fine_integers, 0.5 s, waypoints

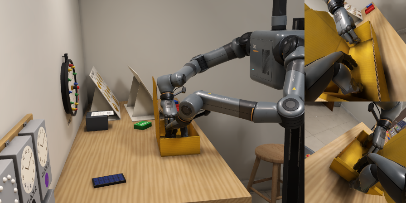R 540 -30 839, 0 -14 -99, 5 99 -14, 26, tips 17 25 124, 25 68 125, 6 67 124, -13 40 69. L 552 142 819, 1 1 -100, -44 90 0, 53, tips 16 -14 123, 27 -83 124, 6 -83 124, -13 -41 65. Base. Camera 814 1450 1331, -12 -97 -23, -99 13 -5
54016,-2957,83859,775,31293,-2189,2575,1668,2518,12354,2539,6764,12486,560,6721,12412,-1304,4013,6909,55172,14187,81866,-7139,30495,62,5289,1599,-1355,12336,2686,-8298,12430,560,-8290,12412,-1317,-4057,6511,0,0,0

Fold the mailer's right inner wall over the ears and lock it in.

54183,-3533,85164,909,31344,1869,0,1875,4811,11687,2419,5554,12149,560,5688,12103,-1313,4050,6360,55044,14489,80555,-7198,30536,85,5491,1635,-1101,12381,2690,-8244,12451,560,-8228,12438,-1322,-4053,6452,-2,0,-23
